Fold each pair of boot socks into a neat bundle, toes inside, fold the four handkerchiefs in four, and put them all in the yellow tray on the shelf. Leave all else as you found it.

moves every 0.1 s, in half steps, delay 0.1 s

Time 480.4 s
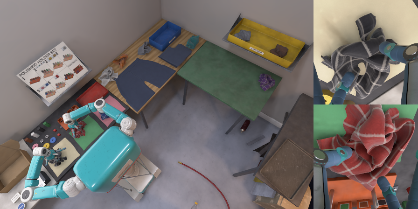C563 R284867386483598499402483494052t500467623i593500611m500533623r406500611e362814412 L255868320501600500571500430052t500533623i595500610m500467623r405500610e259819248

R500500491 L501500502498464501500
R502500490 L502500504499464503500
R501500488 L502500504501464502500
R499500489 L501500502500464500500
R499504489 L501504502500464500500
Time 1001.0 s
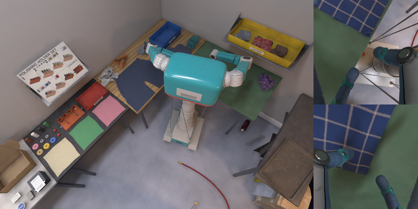C563 R617867535506600505460498592046t500470623i596500608m500530623r404500608e663793484 L565856510557577472541444428032t500523623i595500609m500477624r405500610e469796543

R502498472501532502500 L482480509518512478500
R500498473499532503500e513504487 L485478510517514476500
R501500475499534503500 L487480509517514476500
R501502475499534503500 L487482509515512477500
R501502475499532503500 L487482506515512477500
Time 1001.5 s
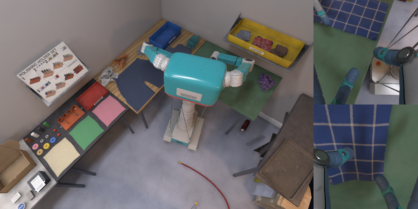C563 R618867529506600503487498599046t500470623i596500608m500530623r404500608e667795480 L561851513569568476522449417032t500523623i595500609m500477624r405500610e459791542

R502500477501532502500 L487482506517512476500
R500502478502532504500 L488482508517512476500
R500502478500532504500 L488484508515512477500
R500504478499534503500 L489484510517514476500
R501504479499534503500 L487484509517514476500
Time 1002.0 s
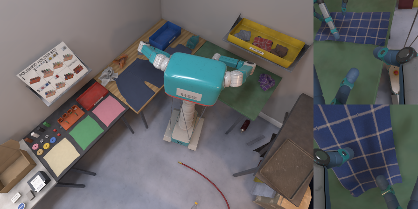C563 R618869522503600501520498598046t500470623i596500608m500530623r404500608e669798475 L558846515581554477500460408032t500523623i595500609m500477624r405500610e452786540

R499506480499532503500 L488484508515512477500
R500508482499532503500 L491486509516512478500
R501510484499532503500 L491486509516512478500
R501510484501530502500 L492486511516512478500
R502508486501526502500e504508487 L494490510512510480500
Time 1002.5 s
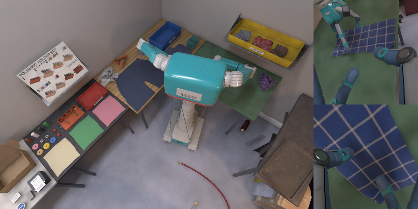C563 R618872517501600500549499587046t500470623i596500608m500530623r404500608e670803471 L556842518588539474482477404032t500523623i595500609m500477624r405500610e451780542

R501506488501522502500 L496492504510508484500
R499504494501514502500 L497494504508506489500
R497502495501508502500 L496496502504504496500
R499500498500504500500 L498496501501502497500
hold
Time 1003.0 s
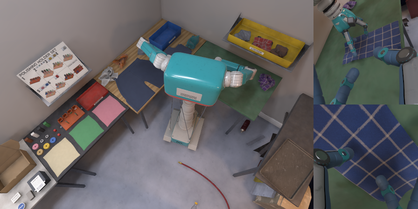C563 R618873515500600501561500579046t500470623i596500608m500530623r404500608e671805468 L555841520591531471475486404032t500523623i595500609m500477624r405500610e452778542

hold
R499496498
R499498498
R499502498
R501508497
R502518499
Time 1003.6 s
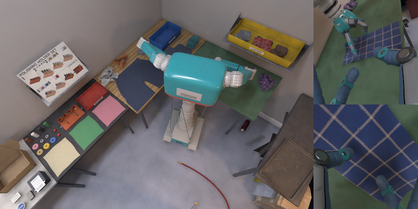C563 R618874515500600500562500579046t500470623i596500608m500530623r404500608e671805468 L555841520591531471474486404032t500523623i595500609m500477624r405500610e452778542

R502528499
R501534497
R501532497500498500500
R501522497
R499512498
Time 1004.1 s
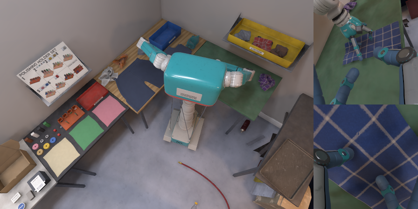C563 R619882515500600500561500579046t500470623i596500608m500530623r404500608e669809467 L555841520591531471474486404032t500523623i595500609m500477624r405500610e452778542

R500504500
R500500500
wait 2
R499498498
R499502498
R499504498
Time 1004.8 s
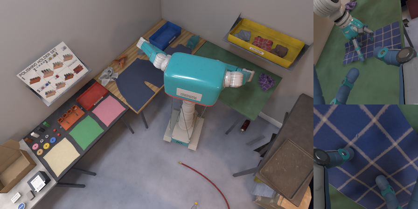C563 R619884515500600500561500579046t500470623i596500608m500530623r404500608e668809466 L555841520591531471474486404032t500523623i595500609m500477624r405500610e452778542

R499504498
R500504500
R502506499
hold
hold
hold
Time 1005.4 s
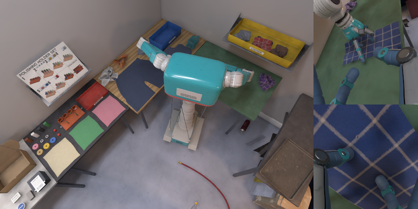C563 R619885515500600500561500579046t500470623i596500608m500529623r404500608e668810466 L555841520591531471474486404032t500523623i595500609m500477624r405500610e452778542

hold
Rt500504500m500496500
hold
R499504498t500504500
Rt500504501m500496501
R501504497
Rt500504501m500496501
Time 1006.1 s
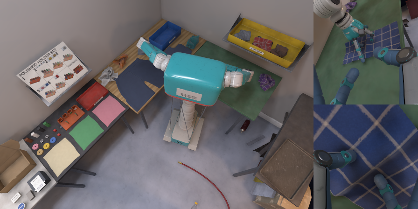C563 R619885515500600500561500579037t500475623i596500608m500525623r404500608e668810466 L555841520591531471474486404032t500523623i595500609m500477624r405500610e452778542

Rt500505500m500495500
Rt500505500m500495500
Rt500505500m500495500
R501504497t500504500m500496500
Rt500504500m500496500
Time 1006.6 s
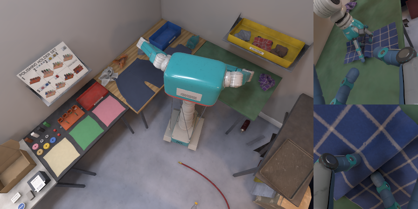C563 R619885515500600500561500579023t500483623i596500608m500519623r404500608e668810466 L555841520591531471474486404032t500523623i595500609m500477624r405500610e452778542

Rt500504501m500496501
Rt500503501m500496501
Rt500504501m500496501
Rt500505500m500495500
Rt500506500m500494500
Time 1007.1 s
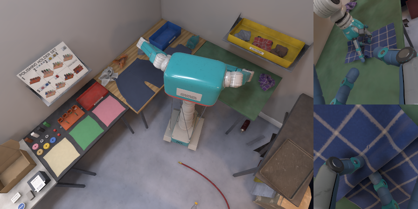C563 R619885515500600500561500579012t500488623i596500608m500514624r404500608e668810466 L555841520591531471474486404032t500523623i595500609m500477624r405500610e452778542

Rt500505498m500493497r500500501
Rt500511493i496500503m500483491r502500502
R501506497t500517489i495500504m500475484r505500504
Rt500515491i495500504r505500504
Ri495500504r505500504
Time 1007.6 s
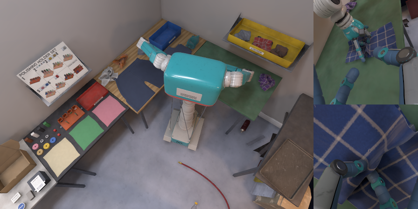C563 R619885515500600500561500579000t500494622i594500610m500508622r405500609e668810466 L555841520591531471474486404032t500523623i595500609m500477624r405500610e452778542

Rt500514491i495500504r505500504
R502504499i494500504r505500504
Ri494500504r506500504
R501504497i494500504r506500504
Ri494500503r506500503
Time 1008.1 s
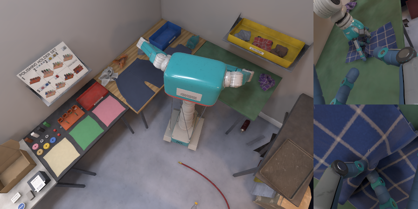C563 R619885515500600500561500579000t500494622i586500616m500507622r413500616e668810466 L555841520591531471474486404032t500523623i595500609m500477624r405500610e452778542

Ri494500503r506500503
R501506497r506500503
Ri495500502r505500503
R501504497r504500502
hold
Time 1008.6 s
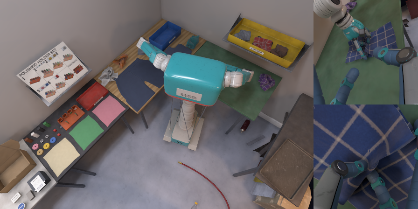C563 R619885515500600500561500579000t500494622i578500621m500508622r422500621e668810466 L555841520591531471474486404032t500523623i595500609m500477624r405500610e452778542

hold
hold
hold
hold
R501506497
hold
hold
R501504497
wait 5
R501506497
hold
hold
hold
R500498500
R501498497
R502492499
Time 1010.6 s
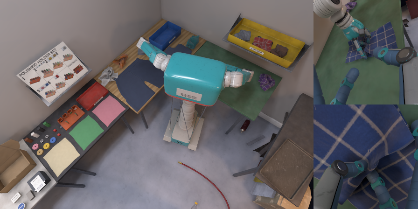C563 R619885515500600500561500579000t500494622i575500621m500507622r424500622e668810466 L555841520591531471474486404032t500523623i595500609m500477624r405500610e452778542

R501484497
R500474500
R500468500498500501500
R500466500
R499468498
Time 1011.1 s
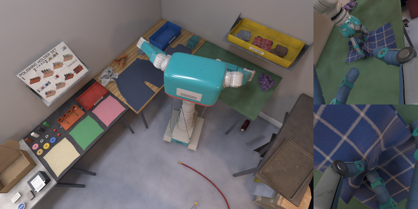C563 R619880515500600499561501579000t500494622i575500621m500507622r424500622e669808466 L555841520591531471474486404032t500523623i595500609m500477624r405500610e452778542

R499472498
R499476498
R500482500
R500488500
hold
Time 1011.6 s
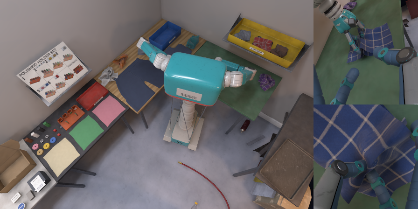C563 R619874515500600499561501579000t500494622i575500621m500507622r424500622e671806467 L555841520591531471474486404032t500523623i595500609m500477624r405500610e452778542

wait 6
R499496498
R499494498
R499488498
R501482497
R501474497
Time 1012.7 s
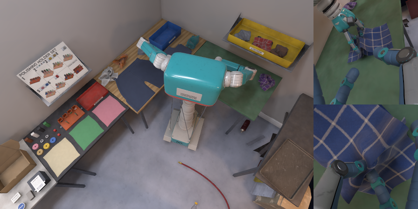C563 R619873515500600499561501579000t500494622i575500621m500507622r424500622e671805467 L555841520591531471474486404032t500523623i595500609m500477624r405500610e452778542

R499470498500502500500
R500470500
R500470500
R499468498
R499468498
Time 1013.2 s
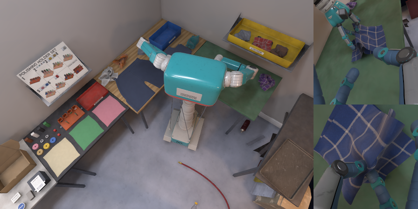C563 R619865515500600499562501579000t500494622i575500621m500507622r424500622e673803468 L555841520591531471474486404032t500523623i595500609m500477624r405500610e452778542

R499468498
R500468500
R499468498
R499470498e506482508
R500470500
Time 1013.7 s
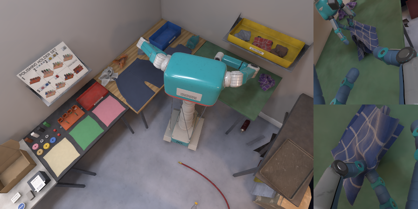C563 R619857515500600499562501579000t500494622i575500621m500507622r424500622e674800469 L555841520591531471474486404032t500523623i595500609m500477624r405500610e452778542

R500468500
R499468498
R499468498
R499470498
R499470498
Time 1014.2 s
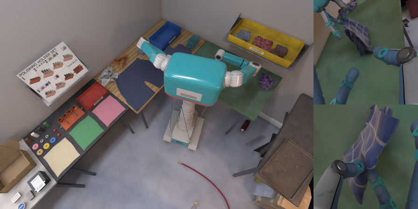C563 R619849515500600499562501579000t500494622i575500621m500507622r424500622e676795470 L555841520591531471474486404032t500523623i595500609m500477624r405500610e452778542

R499474498
R500480500
R500486500
R499490498
R499492498502500499500
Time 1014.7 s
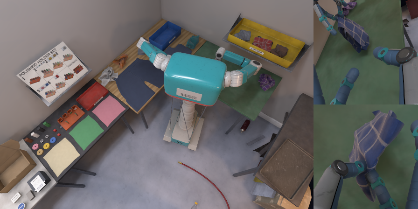C563 R619844515500600499562501579000t500494622i575500621m500507622r424500622e676793471 L555841520591531471474486404032t500523623i595500609m500477624r405500610e452778542

hold
hold
hold
hold
hold
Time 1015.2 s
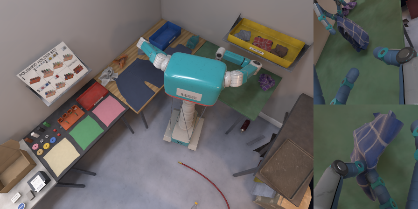C563 R619844515500600500562500579000t500494622i575500621m500507622r424500622e677793472 L555841520591531471474486404032t500523623i595500609m500477624r405500610e452778542

hold
hold
hold
hold
hold
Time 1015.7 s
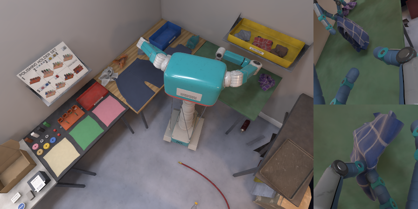C563 R619844515500600500562500579000t500494622i575500621m500507622r424500622e677793472 L555841520591531471474486404032t500523623i595500609m500477624r405500610e452778542

hold
R499494498
R499486498
R502474499
R502464499
R502454499
R503444501
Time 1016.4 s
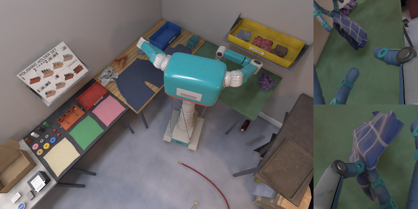C563 R619839515500600500562500579000t500494622i575500621m500507622r424500622e677791472 L555841520591531471474486404032t500523623i595500609m500477624r405500610e452778542

R503438501
R502438499499500498500
R504440498e509444513
R504440500e511434512
R504438500
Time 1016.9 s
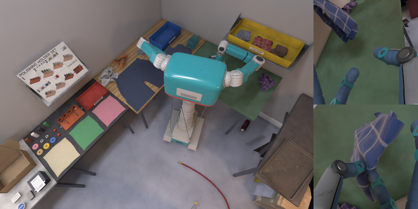C563 R620824515500600500561500579000t500494622i575500621m500507622r424500622e679781475 L555841520591531471474486404032t500523623i595500609m500477624r405500610e452778542

R505440497e505450506
R508440498e508440503
R510440497
R513438494498502501500e510454493
R513438491e512442489
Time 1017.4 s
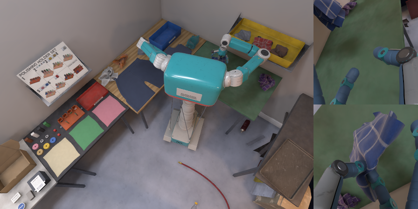C563 R621808515500600500561500579000t500494622i575500621m500507622r424500622e681766476 L555841520591531471474486404032t500523623i595500609m500477624r405500610e452778542

R518438491500502500500e511446486
R521438487500502500500e510460484
R522440487500502500500e513460478
R526442485499502498500e514444470
R526444485499504498500e513446469
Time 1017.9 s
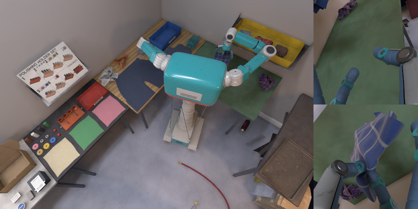C563 R626792513500600500563500578000t500494622i575500621m500507622r424500622e684753472 L555841520591531471474486404032t500523623i595500609m500477624r405500610e452778542

R526446485e512464471
R528452484500502500500e512476471
R529456483e511470468
R531458482e512464461
R531460482e512470461
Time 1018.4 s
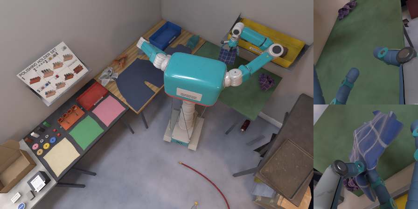C563 R634779509500600500564500577000t500494622i575500621m500507622r424500622e688742463 L555841520591531471474486404032t500523623i595500609m500477624r405500610e452778542

R535464480500502500500
R539464480
R541464479
R543464478e511480454
R544468476e508474449
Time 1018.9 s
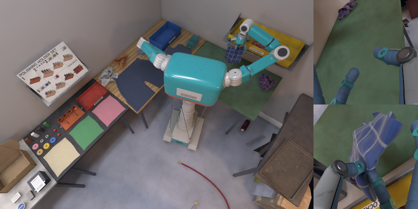C563 R643770504500600500565500576000t500494622i575500621m500507622r424500622e691737453 L555841520591531471474486404032t500523623i595500609m500477624r405500610e452778542

R547470474499502498500
R552472474
R552472474
R554476473
R553478471
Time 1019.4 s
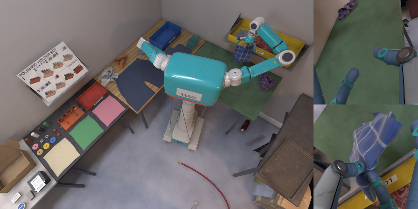C563 R657762497500600500565500576000t500494622i575500621m500507622r424500622e693733440 L555841520591531471474486404032t500523623i595500609m500477624r405500610e452778542

R546482475500502500500
R537486479
R525490487
R516494492
hold
